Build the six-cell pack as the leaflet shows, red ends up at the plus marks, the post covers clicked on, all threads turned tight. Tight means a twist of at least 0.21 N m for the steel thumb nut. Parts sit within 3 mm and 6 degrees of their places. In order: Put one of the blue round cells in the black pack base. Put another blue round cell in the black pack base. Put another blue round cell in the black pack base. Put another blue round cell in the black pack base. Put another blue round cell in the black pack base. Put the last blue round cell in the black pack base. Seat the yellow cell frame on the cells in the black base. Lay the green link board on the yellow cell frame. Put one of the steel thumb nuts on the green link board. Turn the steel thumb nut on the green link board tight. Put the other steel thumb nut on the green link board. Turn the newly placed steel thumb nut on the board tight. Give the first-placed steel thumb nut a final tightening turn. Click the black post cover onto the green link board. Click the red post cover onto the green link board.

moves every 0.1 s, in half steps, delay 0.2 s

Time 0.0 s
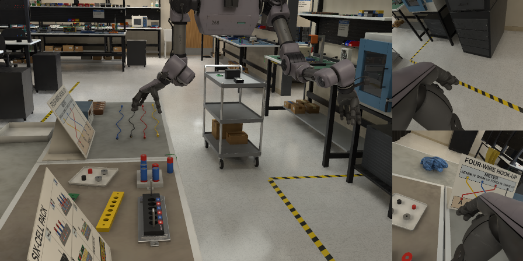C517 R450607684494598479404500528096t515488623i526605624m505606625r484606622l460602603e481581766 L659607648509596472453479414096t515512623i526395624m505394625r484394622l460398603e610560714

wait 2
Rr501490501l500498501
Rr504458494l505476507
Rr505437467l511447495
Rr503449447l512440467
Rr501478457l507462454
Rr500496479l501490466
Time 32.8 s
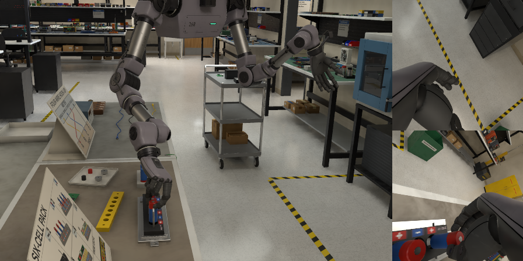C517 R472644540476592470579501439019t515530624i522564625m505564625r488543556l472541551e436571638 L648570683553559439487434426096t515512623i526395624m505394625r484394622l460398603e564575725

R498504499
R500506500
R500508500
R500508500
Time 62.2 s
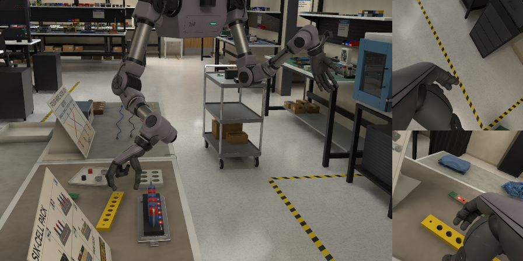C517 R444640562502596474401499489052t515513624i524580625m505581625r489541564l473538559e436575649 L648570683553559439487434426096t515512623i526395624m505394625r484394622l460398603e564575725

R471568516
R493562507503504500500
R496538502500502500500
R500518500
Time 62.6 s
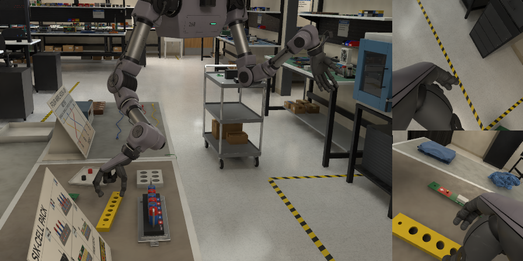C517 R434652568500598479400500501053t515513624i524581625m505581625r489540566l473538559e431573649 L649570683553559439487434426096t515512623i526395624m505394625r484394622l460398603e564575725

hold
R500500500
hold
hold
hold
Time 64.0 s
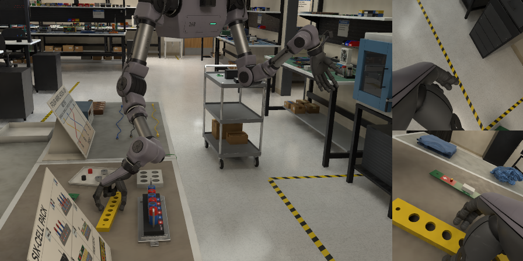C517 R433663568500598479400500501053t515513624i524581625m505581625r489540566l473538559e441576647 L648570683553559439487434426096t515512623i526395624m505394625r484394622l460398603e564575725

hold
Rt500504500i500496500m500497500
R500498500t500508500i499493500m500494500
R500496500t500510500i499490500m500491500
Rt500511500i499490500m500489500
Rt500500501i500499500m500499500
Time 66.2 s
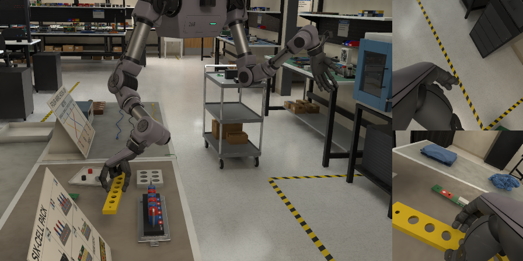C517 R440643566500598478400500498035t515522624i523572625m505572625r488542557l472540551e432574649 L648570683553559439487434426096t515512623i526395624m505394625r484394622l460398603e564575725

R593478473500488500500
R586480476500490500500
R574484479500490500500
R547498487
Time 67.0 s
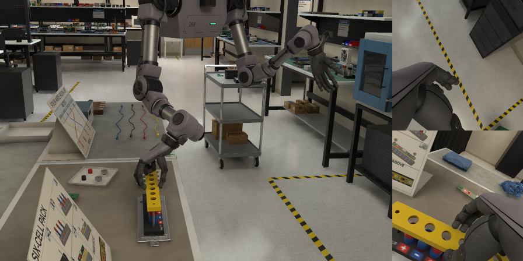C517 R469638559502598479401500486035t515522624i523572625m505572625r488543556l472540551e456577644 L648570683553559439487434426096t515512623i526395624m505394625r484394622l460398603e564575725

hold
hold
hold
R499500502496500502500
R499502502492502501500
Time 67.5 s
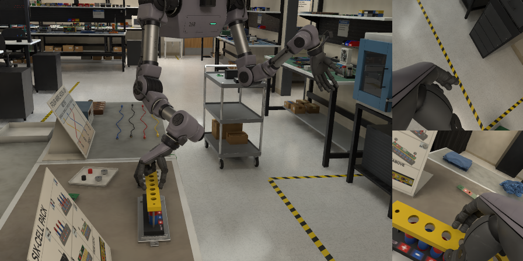C517 R469638558503598479401500486035t515522624i523572625m505572625r488543556l472540551e457577644 L648570683553559439487434426096t515512623i526395624m505394625r484394622l460398603e564575725

R500504503
R500504500497500500500t503516496m500493498
R500504500
R500506500
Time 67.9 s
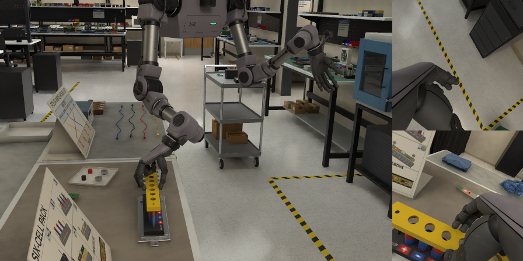C517 R469639559502597475401499487035t515522624i523572625m505572625r488543556l472540551e457578645 L648570683553559439487434426096t515512623i526395624m505394625r484394622l460398603e564575725

R500508500
R500506500
R500504500
hold
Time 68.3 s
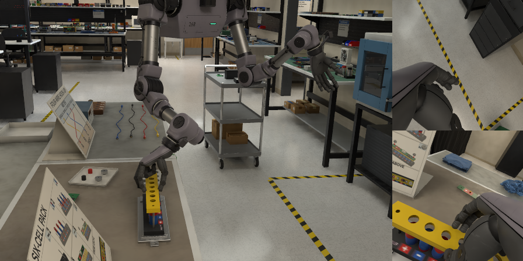C517 R469640559502597475401498487035t516522624i523572626m505572625r488543556l472540551e457578645 L648570683553559439487434426096t515512623i526395624m505394625r484394622l460398603e564575725

hold
R500494500499502502500
R500490500496502502500
R500488500
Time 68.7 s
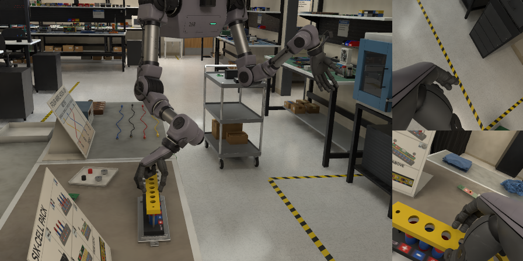C517 R469640559502597475401498487035t516522624i523572626m505572625r488543556l472540551e457578645 L648570683553559439487434426096t515512623i526395624m505394625r484394622l460398603e564575725

R499488502496500502500t501515497
Rt500516497m500489497
hold
hold
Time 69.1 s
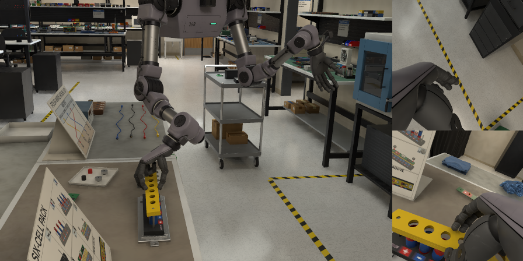C517 R469638559500596472401496487032t516524624i522568625m505574625r488543556l472540551e457578646 L648570683553559439487434426096t515512623i526395624m505394625r484394622l460398603e564575725

hold
R500496503492500504500
R503498507484500508500
R504500508481500509500t501514496i500495499m500490497
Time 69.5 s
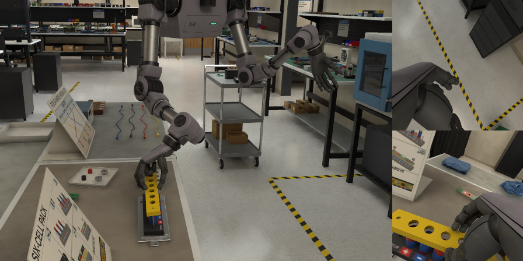C517 R469638558500596471401496487032t515524624i522568625m505574626r488543556l472540551e457578646 L648570683553559439487434426096t515512623i526395624m505394625r484394622l460398603e564575725

R505502506483500507500t501507498i500495499m500495499
R502504504489500505500t499489504i500504502m500504503r500498510l501497509
Rt499490504i500504502m500504503
Rt499489503r500499506l500499505
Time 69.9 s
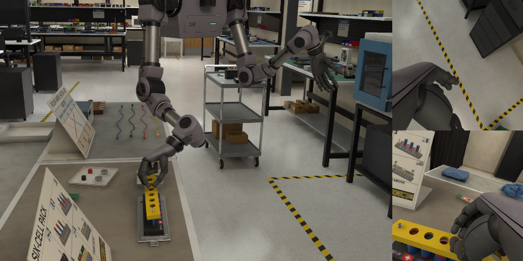C517 R469638559494591459401488488004t516542620i522560623m505561622r488542556l472540551e458579651 L648570683553559439487434426096t515512623i526395624m505394625r484394622l460398603e564575725

Ri500501500r500500503l500500502
R500500500t500495500i500503500m500502500
R498500499504500498500t500493500i501506500m500506500
R498500496508498496500t500490500i501509500m500509500
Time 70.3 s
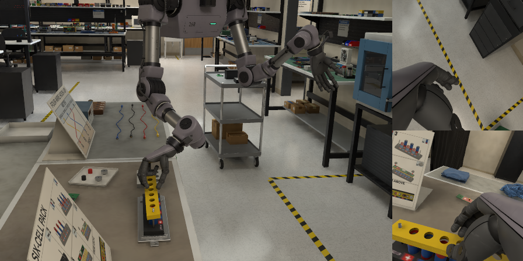C517 R469638559494591459401488488021t515529624i522565625m505565625r489540565l473538559e459579651 L648570683553559439487434426096t515512623i526395624m505394625r484394622l460398603e564575725

R498498496511498495500t500489500i501510500m500511500
R498498496515498493500t500489500i501510500m500511500
R496498495519498491500m500507500
R493498493521498488500
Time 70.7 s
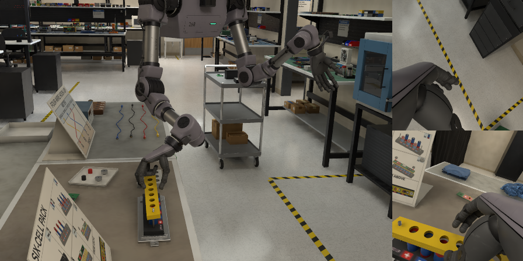C517 R469638559497593465401492487043t515518624i523576625m505576625r489540566l473538559e458579650 L648570683553559439487434426096t515512623i526395624m505394625r484394622l460398603e564575725

R496500492523498489500
R496500492523498489500
R496498492520500490500
R495502497516500492500
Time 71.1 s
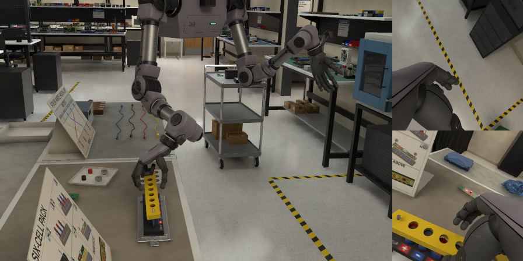C517 R468638558505598480401502485053t515513624i524581625m505581625r489540566l473538559e455577645 L648570683553559439487434426096t515512623i526395624m505394625r484394622l460398603e564575725

R498506499513500492500
R500512500508500496500
R500518500
R500522503
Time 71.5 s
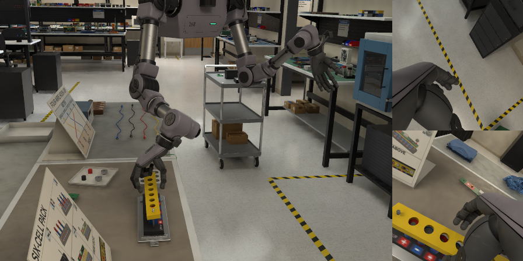C517 R468639558511599491402510486054t515512624i524581625m505581625r489540566l473538559e453575640 L648570683553559439487434426096t515512623i526395624m505394625r484394622l460398603e564575725

R500518503
R502512501
R502506501
hold
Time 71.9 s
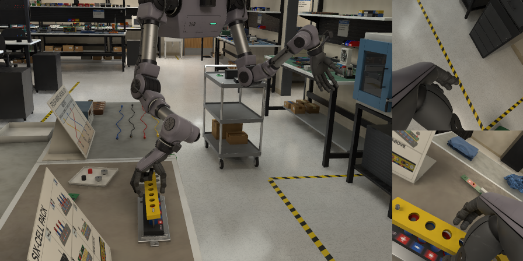C517 R468643558511599491402510485054t515512624i524581625m505581625r489540566l473538559e455575640 L648570683553559439487434426096t515512623i526395624m505394625r484394622l460398603e564575725

hold
Rt500505500i500497500m500497500
Rt500508500i499493500m500493500
Rt500511500i499490500m500490500
Rt500511500i499489500m500489500
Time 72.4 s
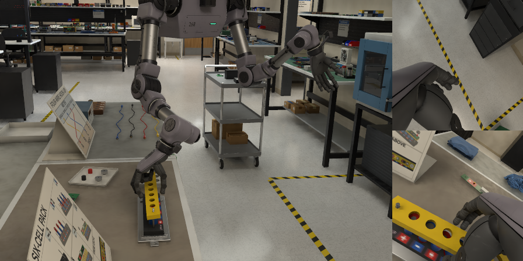C517 R468644558511599491402510485052t515513624i524580625m505581625r489540566l473538559e455576640 L648570683553559439487434426096t515512623i526395624m505394625r484394622l460398603e564575725

Rt500499500i500499500m500499500
Rt501505499i500498499m500499499r500500499l500500499
Rt501513497i500496498m500497498r500500497l500500497
Rt501517497i500493499m500494498
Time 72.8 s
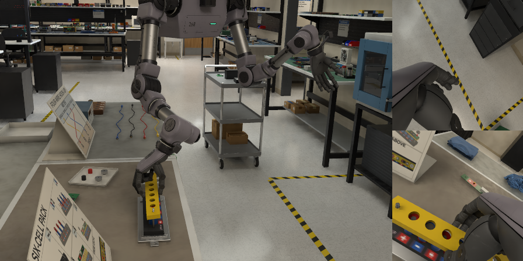C517 R468644558511599491402510485037t515520625i523572626m505572626r489540566l473538559e455576640 L648570683553559439487434426096t515512623i526395624m505394625r484394622l460398603e564575725

Rt501515497r500500497
R500498500499500504500t501516497i499490499m500492498r500500497l500500498
R503498500500502507500t502516496i499490498l500500498
R503498500497502510500m500492498r500500497l500500498
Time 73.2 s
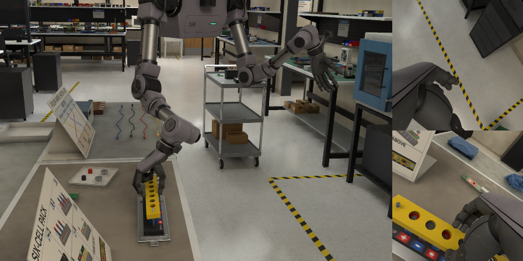C517 R468644558511599491402510485035t515522624i523573625m505573625r489540563l473538557e456576640 L648570683553559439487434426096t515512623i526395624m505394625r484394622l460398603e564575725

R503498500497500510500t502517496l500501498
R504498501499500509500r500501497l500501498
R504498501500500507500
Rr500501498l500501498
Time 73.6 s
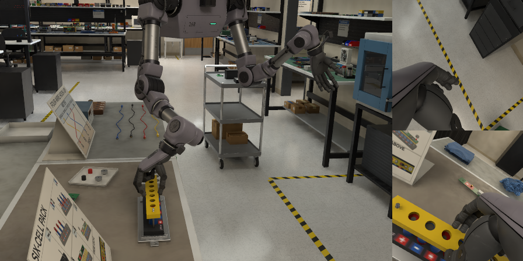C517 R468644558505599490401503486035t515522624i523572625m505572625r489540560l473538554e459576640 L648570683553559439487434426096t515512623i526395624m505394625r484394622l460398603e564575725

hold
Rr500501498
hold
R500500500497500500500r500501499l500501499
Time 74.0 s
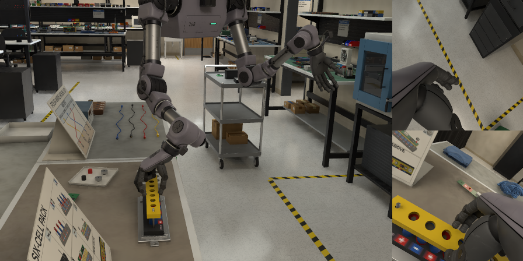C517 R469643559501599490401500486035t515522624i523572626m505572625r488542557l472539552e461576640 L648570683553559439487434426096t515512623i526395624m505394625r484394622l460398603e564575725

R500504500496500499500
R499506502496500499500
R499508502493500500500
R500510503
R499508502497500500500
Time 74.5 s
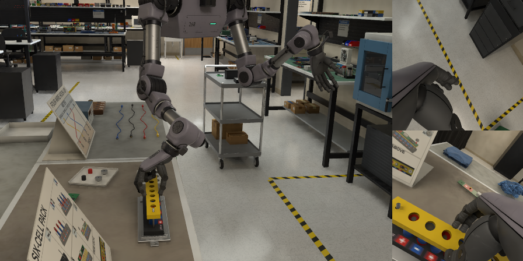C517 R469644558501599487401500486035t515522624i523572625m505572625r488543556l472540551e460576640 L648570683553559439487434426096t515512623i526395624m505394625r484394622l460398603e564575725

R500504500
R500502500498500499500
hold
hold
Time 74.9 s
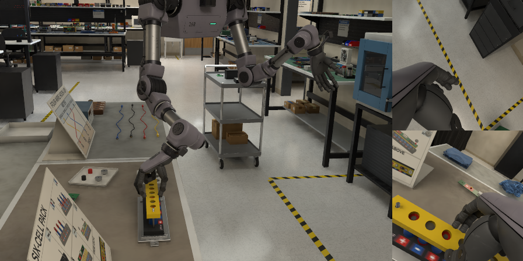C517 R469645559501599484401499486035t515522624i523572625m505572625r488543556l472540551e460576642 L648570683553559439487434426096t515512623i526395624m505394625r484394622l460398603e564575725

Rt501509498i500496499m500496499
R500500500t500501500i500499500m500499500
Rt500499500i500501500m500501500
R500498500
R500488500t500499500i500501500m500501500
R496476502i500501500m500501500
R473468503493502503500t500496500i500505500m500505500
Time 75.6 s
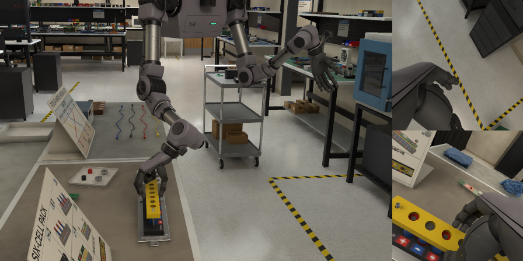C517 R469645559502599484401500486039t515520624i523573626m505573625r488543556l472540551e460576642 L648570683553559439487434426096t515512623i526395624m505394625r484394622l460398603e564575725

R444468506487506505500t500495500i501506500m500505500r500498505l500499504
R416480511481508506500m500504500r500497506l501497505
R402490513477510508500m500502500r500498508l501498506
R395496513479512509500l500499505
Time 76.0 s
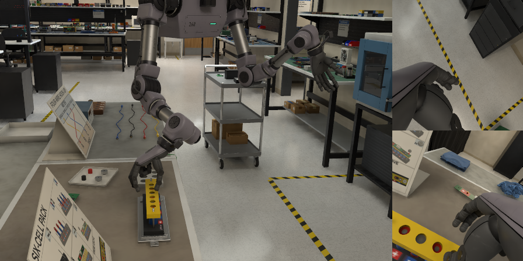C517 R463639559500598479401497488046t515517624i523577626m505577625r488542557l472540551e453577644 L649570683553559439487434426096t515512623i526395624m505394625r484394622l460398603e564575725

R396496512484512506500r500500504
R397498510492510504500l500500502
R394500510500508503500
R395500509511508498500
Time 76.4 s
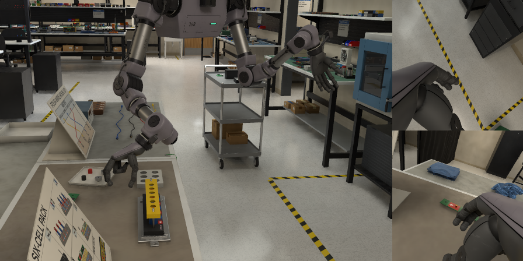C517 R440637561492593465400491497050t514515624i523579626m505579625r489540565l473538558e434575650 L648570683553559439487434426096t515512623i526395624m505394625r484394622l460398603e564575725

R392500506520508497500
R392500504527506493500
R394504503533506489500
R396514504535506488500
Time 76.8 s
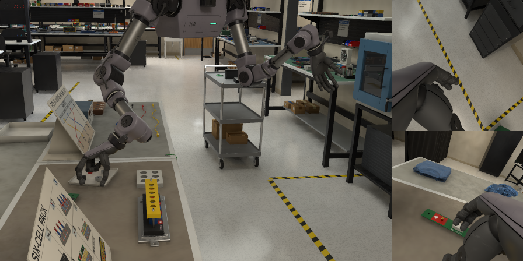C517 R417638564491595471400491503050t514515624i523579626m505579625r489540566l473538559e417566647 L648570683553559439487434426096t515512623i526395624m505394625r484394622l460398603e564575725

R406528504533506489500
R442550503520504492500
R473568500511504495500
R497560505
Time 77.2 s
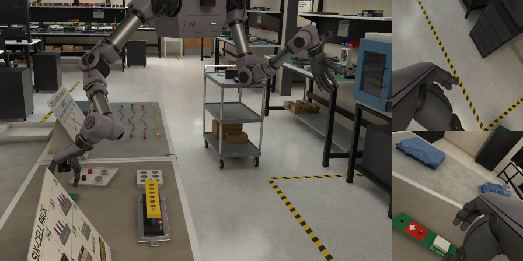C517 R395641565498600496400499506050t514515624i523580626m505579625r489540566l473538559e409555638 L648570683553559439487434426096t515512623i526395624m505394625r484394622l460398603e564575725

R503538502
R502518501
R503506500499498502500
hold
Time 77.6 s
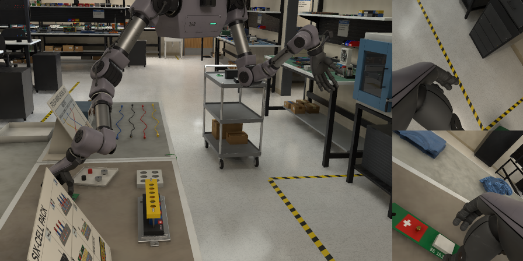C517 R391653566501600501400501507050t514515624i523580626m505579625r489540566l473538559e420562635 L648570683553559439487434426096t515512623i526395624m505394625r484394622l460398603e564575725

hold
R500506500t501502500i500498500m500498500
R500514500t501505500i500495500m500495500
R500526500m500495500
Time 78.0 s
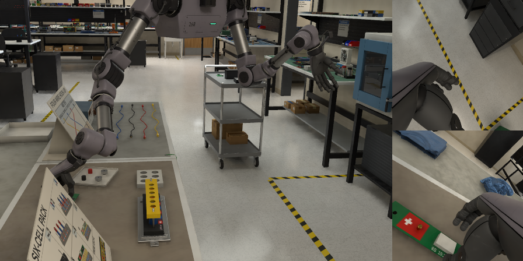C517 R392654566500600500400500507050t514515624i523580626m505579625r489540566l473538559e421562635 L648570683553559439487434426096t515512623i526395624m505394625r484394622l460398603e564575725

R500532500t500501500i500499500m500499500
R501528498t500507499i500496499m500497499r500500499l500500499
R501518498t500501500i500498500m500499500r500500501l500500501
R500508500t500504500i500497500m500497500r500500499l500500501
